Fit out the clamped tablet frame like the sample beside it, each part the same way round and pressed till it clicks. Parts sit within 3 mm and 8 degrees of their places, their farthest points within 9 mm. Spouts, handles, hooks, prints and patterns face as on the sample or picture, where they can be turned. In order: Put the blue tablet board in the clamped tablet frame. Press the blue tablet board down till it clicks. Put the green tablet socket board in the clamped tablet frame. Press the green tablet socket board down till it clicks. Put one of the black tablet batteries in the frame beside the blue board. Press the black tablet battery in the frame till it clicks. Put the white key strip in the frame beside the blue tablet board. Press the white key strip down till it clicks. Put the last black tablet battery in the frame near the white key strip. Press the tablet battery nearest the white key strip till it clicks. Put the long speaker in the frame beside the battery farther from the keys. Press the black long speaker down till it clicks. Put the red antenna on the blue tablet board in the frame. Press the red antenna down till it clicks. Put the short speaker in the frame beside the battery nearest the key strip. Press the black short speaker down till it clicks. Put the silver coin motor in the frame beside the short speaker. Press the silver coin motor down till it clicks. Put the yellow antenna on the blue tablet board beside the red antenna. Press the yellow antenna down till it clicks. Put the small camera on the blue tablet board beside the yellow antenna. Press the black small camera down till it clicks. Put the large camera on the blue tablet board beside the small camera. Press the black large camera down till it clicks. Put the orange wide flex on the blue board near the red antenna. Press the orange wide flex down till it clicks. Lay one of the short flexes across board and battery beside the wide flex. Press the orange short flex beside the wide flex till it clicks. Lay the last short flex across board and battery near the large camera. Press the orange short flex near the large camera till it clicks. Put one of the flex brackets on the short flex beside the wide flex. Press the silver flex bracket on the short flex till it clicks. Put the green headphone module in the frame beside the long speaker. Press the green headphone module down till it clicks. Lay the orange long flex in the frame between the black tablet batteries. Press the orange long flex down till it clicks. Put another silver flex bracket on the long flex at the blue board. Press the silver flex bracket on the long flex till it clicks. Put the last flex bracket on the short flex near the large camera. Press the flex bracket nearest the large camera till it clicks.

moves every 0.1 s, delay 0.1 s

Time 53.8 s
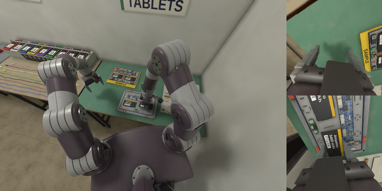C559 R502672336500600499526501596055e514550313 L404664370500600500575500566094e422566315

R499505498
R501503499
hold
hold
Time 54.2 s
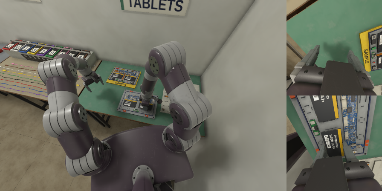C559 R501674335500600499524501597055e512552314 L404664370500600500575500566094e422566315

hold
R501502500
R501505500
R501506499
R500504499500500500510
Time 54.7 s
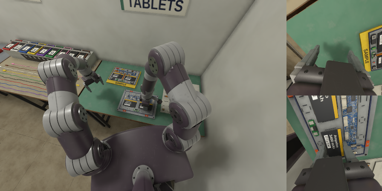C559 R501675336500600499524501597055e512553315 L404664370500600500575500566094e422566315

R500501499500500500505
hold
R501497499
R500494500
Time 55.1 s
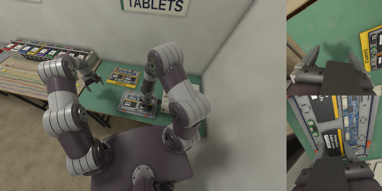C559 R501676336501600499524501597060e512554316 L404664370500600500575500566094e422566315

R498495500
R495497500
hold
hold
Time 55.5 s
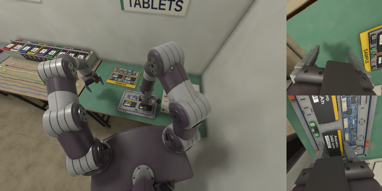C559 R500674336500600499524501597060e512553315 L404664370500600500575500566094e422566315

hold
R500500499500500500460
R500500499500500500460
R501499500500500500460
R501499500500500501476
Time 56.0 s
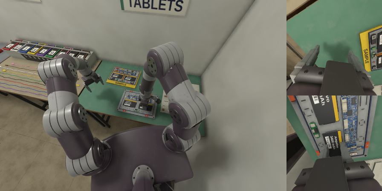C559 R500675336501600499524501597024e511553315 L404664370500600500575500566094e422566315

hold
hold
R501501499
R501505498
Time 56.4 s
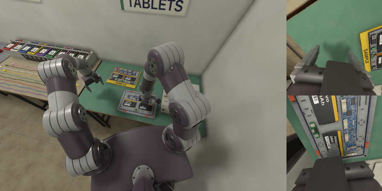C559 R500675336500600499524501597000e512553315 L404664370500600500575500566094e422566315

R501508498
R501508498
R501510498
hold
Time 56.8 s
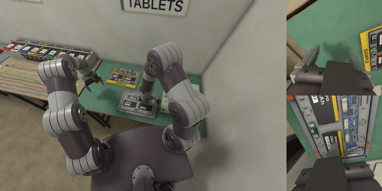C558 R500676336500600500524500597000e511554317 L404664370500600500575500566094e422566316

hold
R501506498
R501502499
R501497499
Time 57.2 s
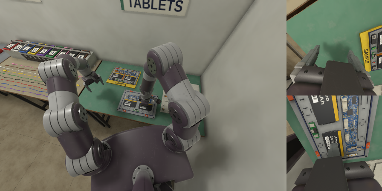C558 R500676336500600499524501597000e511554317 L404664370500600500575500566094e422566316

R501492499500500500540
R505487499500502500540
R511486498500506500540
R523488497500511500526
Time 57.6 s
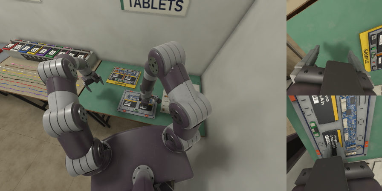C559 R501673336500600499525501597034e513551314 L404663370500600500575500566094e423566315

R534491497500517500500
R546494498500523500500
R556496498500529499500
R564498500500532499500
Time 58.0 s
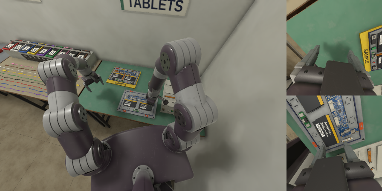C559 R514669335499600499547501588060e522547312 L404664370500600500575500566094e422566315

R567500502500534499500
R569500498500535499500
R570500492500534499500
R568500487500534498500
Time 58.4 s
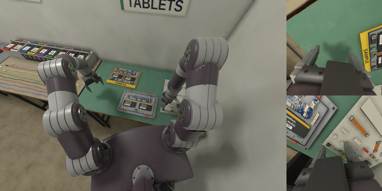C559 R540669335498600499583502556060e539547312 L404664370500600500575500566094e422566315

R566500485500535498500
R564500487500533498500
R561500491499531498500
R552501494499527499500
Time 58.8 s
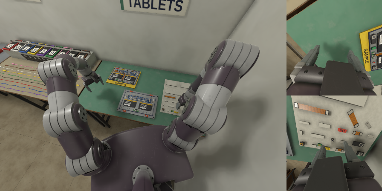C559 R567669330498600500599502510060e556547309 L404663370500600500575500566094e422566315

R541503495499521499500
R529504496500514498500
R518504497500509498500
R508504499
